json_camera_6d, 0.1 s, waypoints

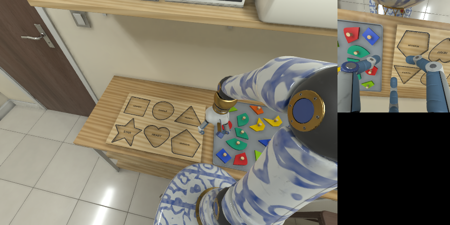R 183 71 670, -2 58 82, -81 -49 33, 65, tips 0 -42 146, 34 19 146, -34 20 146. Base. Camera 1527, 0 -57 -82
{"arm": {"position": [0.183, 0.071, 0.670], "rotation": [-0.586, 0.655, -0.476, -0.810, -0.487, 0.327], "gripper": 0.065, "thumb": [0.000, -0.042, 0.146], "index": [0.034, 0.019, 0.146], "middle": [-0.034, 0.020, 0.146]}, "base": [0.000, 0.000, 0.000]}

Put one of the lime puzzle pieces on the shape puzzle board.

{"arm": {"position": [0.300, 0.099, 0.656], "rotation": [-0.506, 0.701, -0.503, -0.862, -0.417, 0.287], "gripper": 0.067, "thumb": [0.000, -0.042, 0.147], "index": [0.036, 0.021, 0.146], "middle": [-0.036, 0.021, 0.146]}, "base": [0.000, 0.001, 0.000]}
